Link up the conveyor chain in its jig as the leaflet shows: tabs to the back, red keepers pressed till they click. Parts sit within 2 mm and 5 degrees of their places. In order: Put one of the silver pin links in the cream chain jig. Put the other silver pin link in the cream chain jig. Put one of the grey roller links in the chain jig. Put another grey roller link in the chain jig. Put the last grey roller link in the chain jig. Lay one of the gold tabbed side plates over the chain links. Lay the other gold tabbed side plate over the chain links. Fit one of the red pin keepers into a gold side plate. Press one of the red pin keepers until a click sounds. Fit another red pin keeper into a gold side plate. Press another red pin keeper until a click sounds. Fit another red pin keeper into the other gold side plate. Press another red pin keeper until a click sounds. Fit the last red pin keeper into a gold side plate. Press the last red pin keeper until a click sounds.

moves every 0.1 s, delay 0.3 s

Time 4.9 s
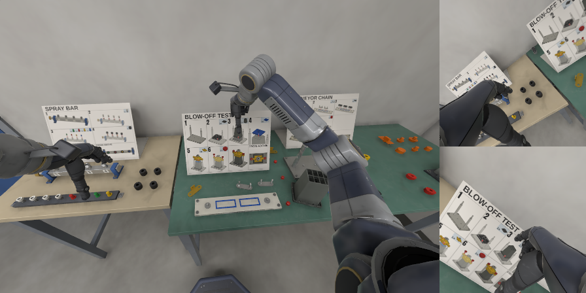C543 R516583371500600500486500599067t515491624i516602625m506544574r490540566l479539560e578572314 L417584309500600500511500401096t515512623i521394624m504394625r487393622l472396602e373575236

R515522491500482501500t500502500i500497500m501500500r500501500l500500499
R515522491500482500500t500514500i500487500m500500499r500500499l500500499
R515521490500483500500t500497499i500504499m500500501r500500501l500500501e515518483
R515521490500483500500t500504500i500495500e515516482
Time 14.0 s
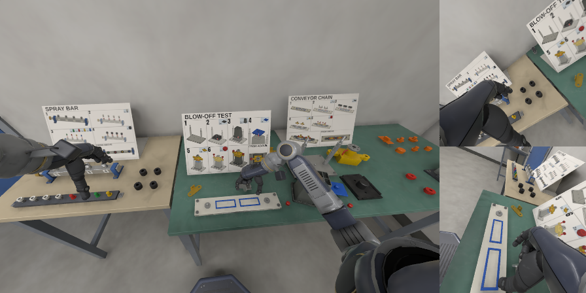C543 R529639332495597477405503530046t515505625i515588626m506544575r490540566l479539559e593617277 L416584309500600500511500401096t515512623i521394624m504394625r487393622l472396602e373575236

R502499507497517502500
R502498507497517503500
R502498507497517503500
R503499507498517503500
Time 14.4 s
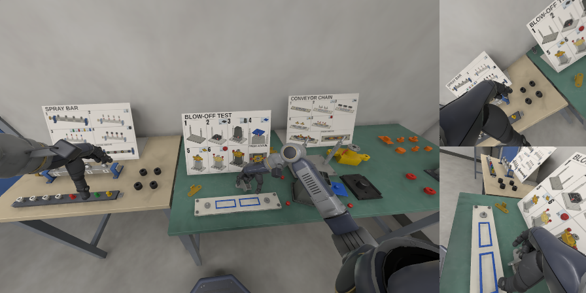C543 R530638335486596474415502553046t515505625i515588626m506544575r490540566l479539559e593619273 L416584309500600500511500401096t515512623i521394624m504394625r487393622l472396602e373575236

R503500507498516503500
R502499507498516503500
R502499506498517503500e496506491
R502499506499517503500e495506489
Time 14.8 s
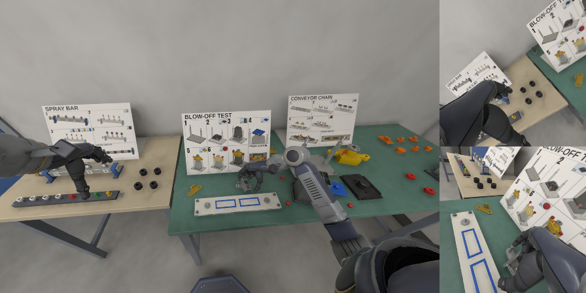C543 R530638339475594475432501573046t515505625i515588626m506544575r490540566l479539559e591622270 L416584309500600500511500401096t515512623i521394624m504394625r487393622l472396602e373575236

R502500506499517503500e493507490
R502500506499516504500
R502500506499514503500
R502500507500510502500
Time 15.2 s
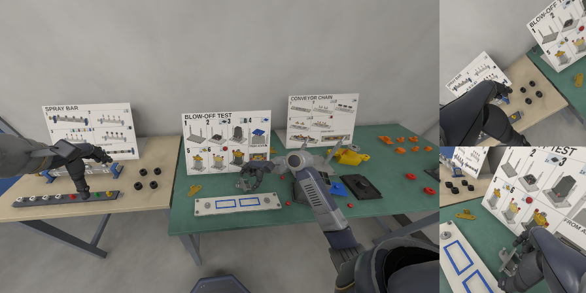C543 R531638342465591480452501588046t515505625i515588626m506544575r490540566l479539559e589625265 L416584309500600500511500401096t515512623i521394624m504394625r487393622l472396602e373575236

R501499505500505501500
R501499502500502501500
hold
hold
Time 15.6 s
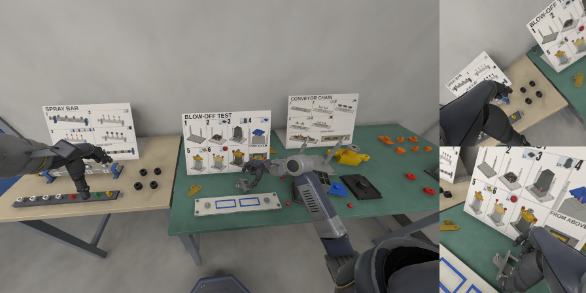C543 R531638345458590486470501596046t515505625i515588626m506544575r490540566l479539559e586628262 L416584309500600500511500401096t515512623i521394624m504394625r487393622l472396602e373575236

R500500498
R500504498
R500511498
R500517498
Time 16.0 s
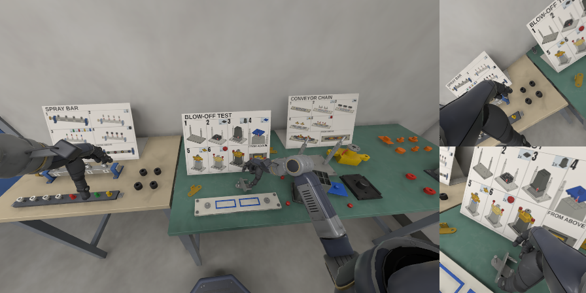C543 R531638346456589488473500596046t515505625i515588626m506544575r490540566l479539559e586628262 L416584309500600500511500401096t515512623i521394624m504394625r487393622l472396602e373575236

R500519498
R500517498
R500513499501501499500
R501509499
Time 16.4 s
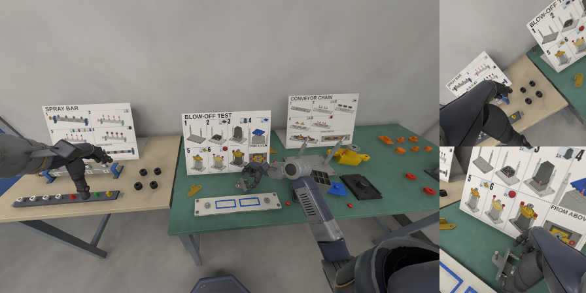C543 R531643346456589488473500596046t515505625i515588626m506544575r490540566l479539559e583630260 L416584309500600500511500401096t515512623i521394624m504394625r487393622l472396602e373575236

R501505499500500500500
R501502499
hold
hold
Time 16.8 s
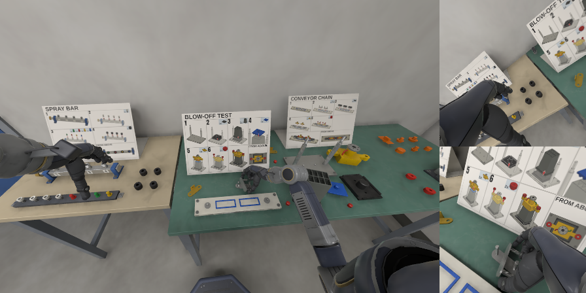C543 R531649346457589489474500597046t515505625i515588626m506544575r490540566l479539559e580632257 L416584309500600500511500401096t515512623i521394624m504394625r487393622l472396602e373575236

hold
Rt500504500i500496500
R500500500
Ri500496500
Rt500503500i500496500
Rt500503500i500496500
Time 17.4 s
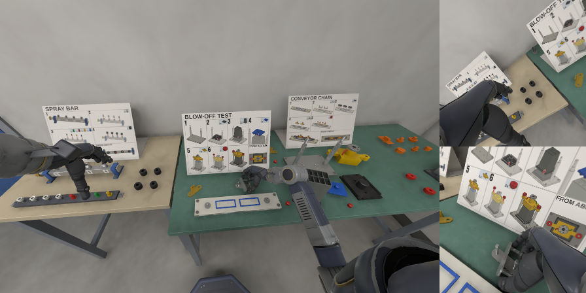C543 R531649346457589488474500597043t515507625i515586626m506544575r490540566l479539559e580632257 L416584309500600500511500401096t515512623i521394624m504394625r487393622l472396602e373575236

Rt500503500i500495500
Rt500499500i500496500
Rt500502500i500497500m500500499
Rt500507499i501494499m500500497r500500498l500501499
Rt500513499i501490499r500500497l501500497
Rm500500497
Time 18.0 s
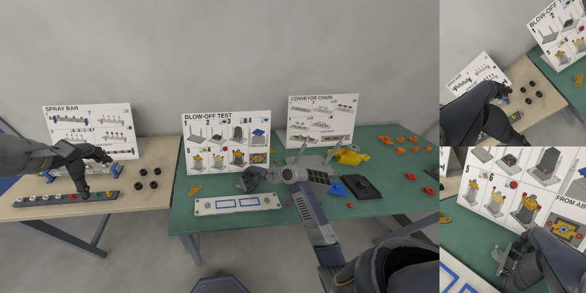C543 R531649346457589488474500597038t515510625i515581626m506544575r490540566l479539559e580632257 L416584309500600500511500401096t515512623i521394624m504394625r487393622l472396602e373575236

R500496499500500499500t501513499i501488499m500500497r500500497l501501497
R500491499501500498500m500500497r500500497l501500497
R500486499502498495500m500500497e511493510
R499482499502496493500m500500497r500501497l500500498
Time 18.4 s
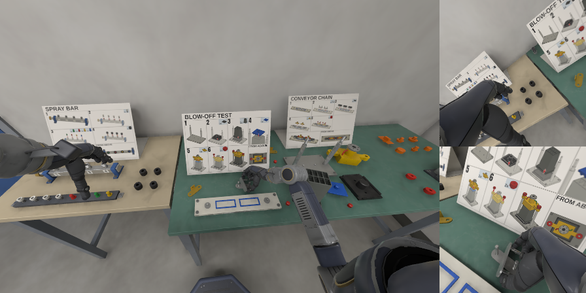C543 R531649346457589488474500597036t515511624i515580625m506544572r490540563l479539557e580632257 L416584309500600500511500401096t515512623i521394624m504394625r487393622l472396602e373575236

R498480499503493491500
R498481499504490489500m500500497r500501497l500501498
R498484499505487488500
R496487498505486489500m500500497r500501498
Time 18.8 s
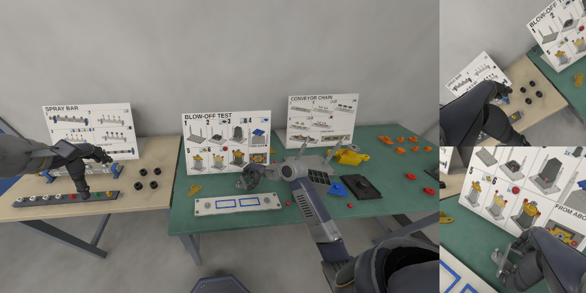C543 R531644346463592489471500596036t515511624i515580625m506544568r490540560l479539554e584629261 L416584309500600500511500401096t515512623i521394624m504394625r487393622l472396602e373575236

R493491498506486489500m500501498l500501499
R491494498507486489500
R489496498507486490500
R486497498507486490500r500501499l500501499e504489515
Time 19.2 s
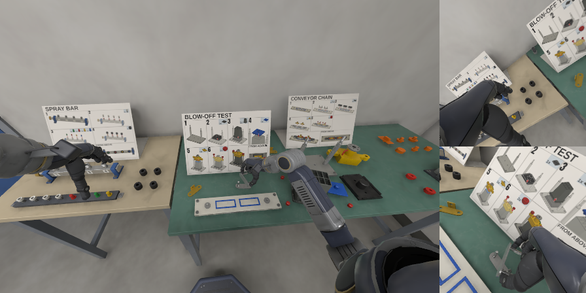C543 R530637346482598491454500589036t515511624i515580625m506544564r490541557l479540552e590623270 L416584309500600500511500401096t515512623i521394624m504394625r487393622l472396602e373575236

R484498498508486490500e503490515
R483499497509486491500
R482500497510486492500
R482500497510486492500
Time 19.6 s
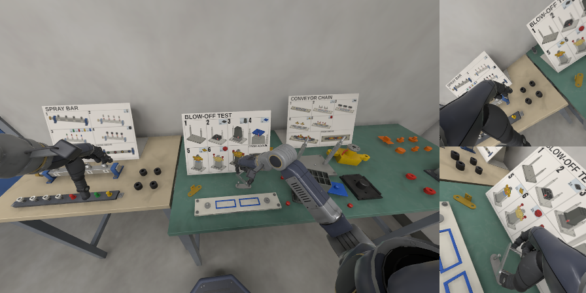C543 R526636346499600499436500577036t515511624i515580625m506545563r490542557l478541551e592619276 L416584309500600500511500401096t515512623i521394624m504394625r487393622l472396602e373575236

R482501497510486492500
R482503496511485493500
R482504496511485494500
R483505496511486495500
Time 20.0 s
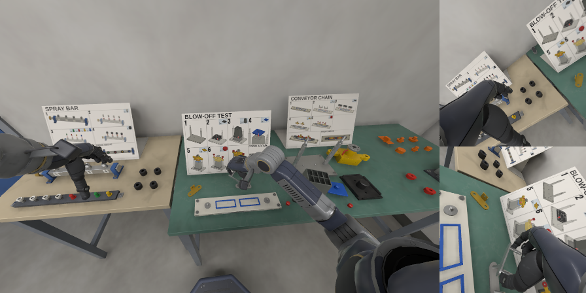C543 R518636346511598515421500561036t515511624i515580625m506545563r490542556l478542551e591616281 L416584309500600500511500401096t515512623i521394624m504394625r487393622l472396602e373575236

R484507497512486495500
R485508497512486496500e502500498
R487508496512486496500
R490509496513486497500
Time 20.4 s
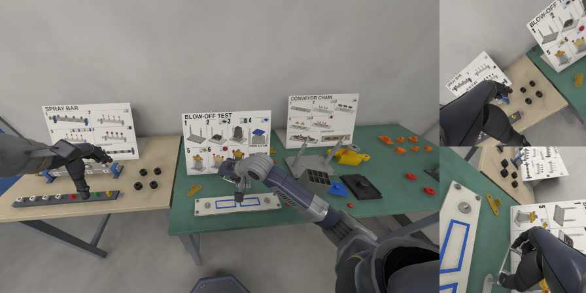C543 R510637345516593534409500542036t515511624i515580625m506545563r490542556l478542551e590616283 L416584309500600500511500401096t515512623i521394624m504394625r487393622l472396602e373575236

R491509496513486498500
R494509497513486498500
R497509497512486499500
R500509497512486500500
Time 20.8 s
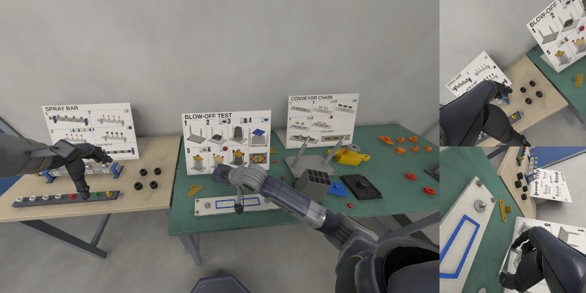C543 R504641345512583554402500522036t515511624i515580625m506545563r490542556l478542551e591616281 L416584309500600500511500401096t515512623i521394624m504394625r487393622l472396602e373575236

R502508498512488500500
R503507498510491501500
R502504498507494501500
R501503498505497500500
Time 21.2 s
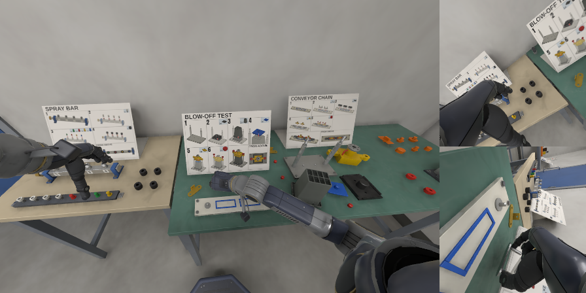C543 R501645344500571570400500500036t515511624i515580625m506545563r490542556l478542551e596616276 L416584309500600500511500401096t515512623i521394624m504394625r487393622l472396602e373575236

hold
hold
hold
R500500500
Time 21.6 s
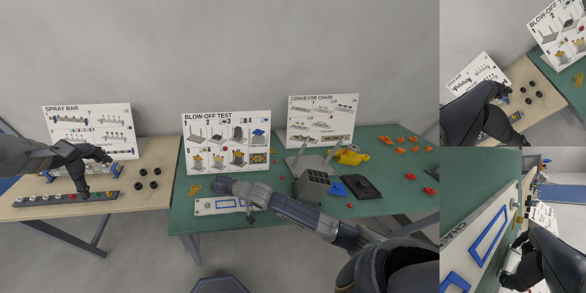C543 R502647344493562578400500491036t516511624i515580625m506545563r490542556l478542551e599614272 L416584309500600500511500401096t515512623i521394624m504394625r487393622l472396602e373575236

R500501500t501509499i501491499
R501501499t500503500i500497500
Rt500499500i500501500
Rt500498500i500502500
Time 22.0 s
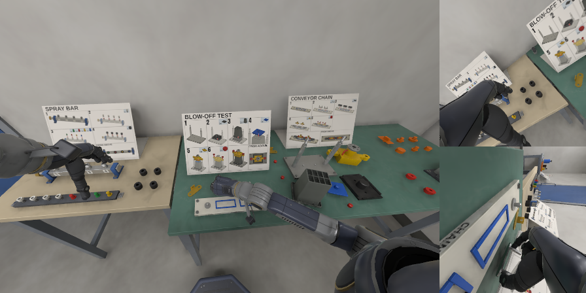C543 R501647345493562578400500491036t516511624i515580625m506545563r490542556l478542551e599614272 L416584309500600500511500401096t515512623i521394624m504394625r487393622l472396602e373575236

Rt500497500i500503500
Rt500496500i500504500
Rt500495500i500507500m500499505r500500503l500498504
Rm500498507r500499504l500499503
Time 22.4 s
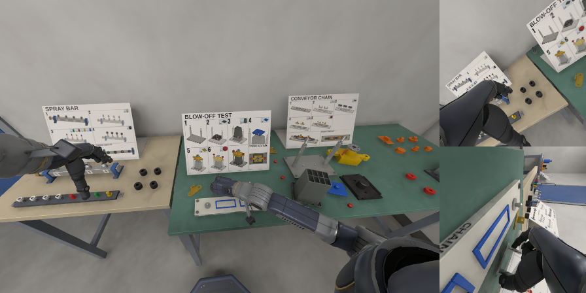C543 R502647344493562578400500491039t516509624i515582625m506545563r490542556l478542551e599615272 L416584309500600500511500401096t515512623i521394624m504394625r487393622l472396602e373575236

Rm500498508r500498507l501498506
Rm500500506r500499504l501499503
Rt499500500r499500504l500500502
Rm500501502r500500502l500500502
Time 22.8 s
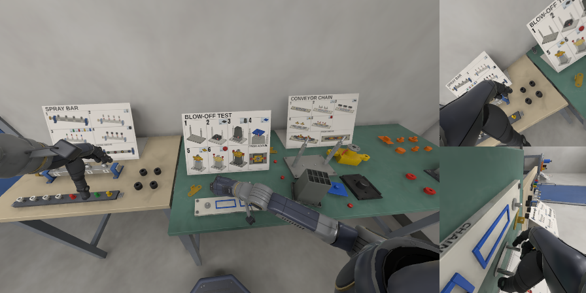C543 R502647344493562578400500491046t516504624i515589626m506543569r490542559l478540554e599614272 L416584309500600500511500401096t515512623i521394624m504394625r487393622l472396602e373575236

Rr500499503
Rm500500501r500500502
Rr500500502l500500502
R500499499499500500500r500500501
R500499500495500500500
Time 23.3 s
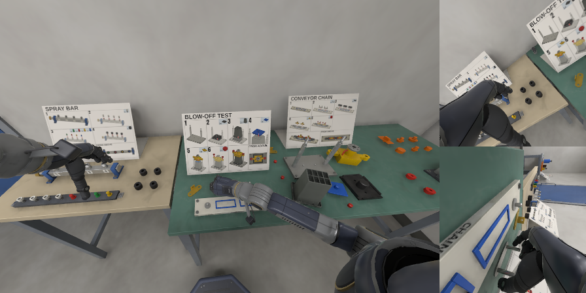C543 R502647344493562578400500491047t515504624i515589625m506544574r490540565l478539558e599614272 L416584309500600500511500401096t515512623i521394624m504394625r487393622l472396602e373575236

R501499500491499499500
R501498501486498498500
R501498501482497498500
R500497502481497498500
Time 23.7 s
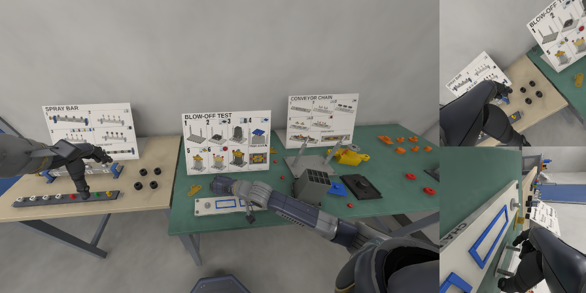C543 R501648345493566575400500490047t515504624i515589625m506544574r490540566l478539560e600613274 L416584309500600500511500401096t515512623i521394624m504394625r487393622l472396602e373575236

R500498502481498498500
R500498501481498498500
R500498501481498497500
R500498502480498497500
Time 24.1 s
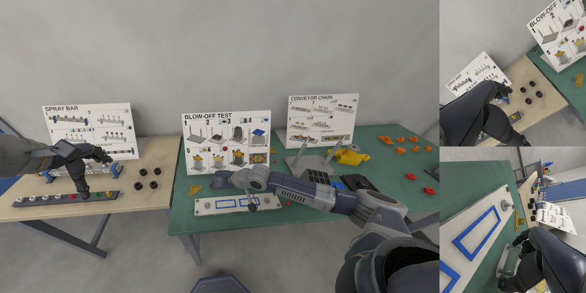C543 R502648345493583555401501486047t515504624i515589625m506544574r490540566l478539560e601597289 L416584309500600500511500401096t515512623i521394624m504394625r487393622l472396602e373575236

R499499502480497497500
R499499502481497497500
R500499501482498497500
R500499501485498498500e483496513
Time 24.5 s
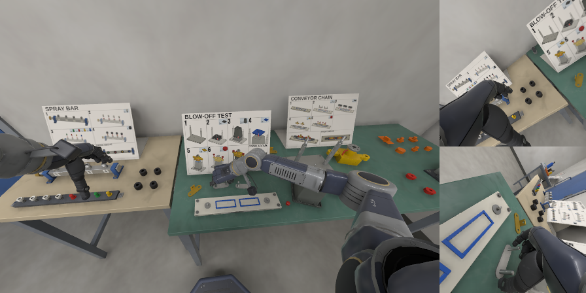C543 R502648345496596528401501483047t515504624i515589625m506544574r490540566l478539560e597589299 L416584309500600500511500401096t515512623i521394624m504394625r487393622l472396602e373575236

R500499500489499498500
hold
hold
R501500499500500500500
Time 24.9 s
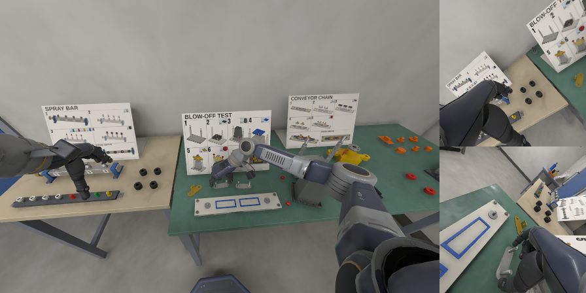C543 R501648345499600503402500479047t515504624i515589625m506544574r490540566l478539560e589588305 L416584309500600500511500401096t515512623i521394624m504394625r487393622l472396602e373575236

hold
Rt500505500i500495500
hold
Ri500495500
Rt500504500i500495500
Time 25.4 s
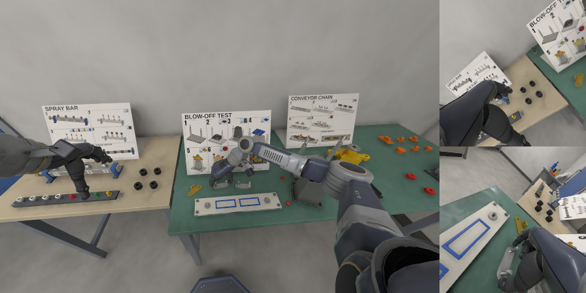C543 R501648345500600500402500479047t515504624i515589625m506544574r490540566l478539560e587587307 L416584309500600500511500401096t515512623i521394624m504394625r487393622l472396602e373575236

Rt500504500i500495500
R500499499t500504500i500495500
Rt500501500i500499500
Rt500505500i500495500m500500499r500500499l501500499
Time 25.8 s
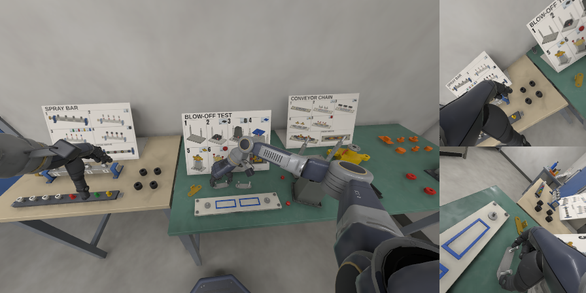C543 R501648345500600500402500479038t515509624i515582625m506544574r490540566l478539560e587587307 L416584309500600500511500401096t515512623i521394624m504394625r487393622l472396602e373575236

Rt501510499i501490499m500500497r500500497l501500497
Rt501512499i501489499
Rt501513499i501488498m500500497r500500497l501500497
Ri500487498m500500497r500500497l501500498
Rm500500497r500500497l500500498
Ri501488499m500500497r500500497l500500498
